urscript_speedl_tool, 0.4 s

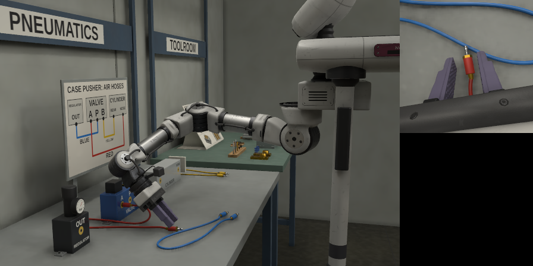R -91 435 1230, 65 75 -14, -22 0 -98, 31. Base. Camera 468, 0 14 99, 100 1 0

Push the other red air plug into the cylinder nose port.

speedl(in_tool([-0.021, 0.000, 0.031, 0.00, 0.00, 0.00]), a=5)
rq_move(184)
set_base([0.000, 0.000, 0.000])
